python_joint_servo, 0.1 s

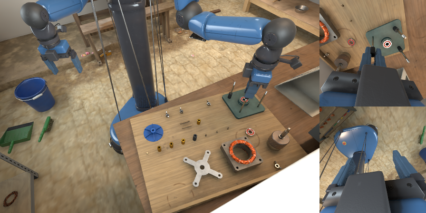R joints 12 -35 138 0 -103 -12, 216 -245 159, 0 0 -100, 0 -100 0, 94. L joints 38 6 101 0 -107 -146, 387 453 142, 0 0 -100, -95 31 0, 13. Torso joints 801. Base. Camera 812 155 635, -62 -3 -79, 3 100 -6
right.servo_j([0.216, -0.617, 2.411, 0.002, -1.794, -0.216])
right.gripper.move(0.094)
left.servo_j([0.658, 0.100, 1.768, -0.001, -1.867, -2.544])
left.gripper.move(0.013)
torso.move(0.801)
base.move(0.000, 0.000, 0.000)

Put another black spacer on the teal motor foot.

left.servo_j([0.659, 0.087, 1.707, 0.000, -1.792, -2.544])
left.gripper.move(0.008)
